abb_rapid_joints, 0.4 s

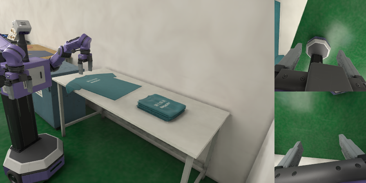R joints 167 4 -15 86 29 -97 14, 480 -365 271, 1 0 -100, 0 100 0, 94. L joints 132 -13 26 23 41 -138 75, 579 54 318, 1 0 -100, 0 -100 0, 94. Torso joints 612. Base. Camera 1347 -948 696, -32 87 -38, 92 37 9
T_ROB_R: MoveAbsJ [166.9,4.0,-15.4,85.7,29.1,-96.7,13.5], vmax, fine, tool0;
T_ROB_R: g_MoveTo 94.0;
T_ROB_L: MoveAbsJ [131.6,-13.0,25.5,22.9,41.0,-137.9,75.3], vmax, fine, tool0;
T_ROB_L: g_MoveTo 94.0;
Set_torso [612.4];
Set_base [0.0,0.0,0.0];

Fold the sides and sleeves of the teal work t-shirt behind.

T_ROB_R: MoveAbsJ [166.7,4.0,-15.3,85.5,29.1,-96.8,13.6], vmax, fine, tool0;
T_ROB_L: MoveAbsJ [131.0,-13.1,25.6,22.1,41.3,-138.6,75.8], vmax, fine, tool0;
Set_base [88.0,0.2,0.2];
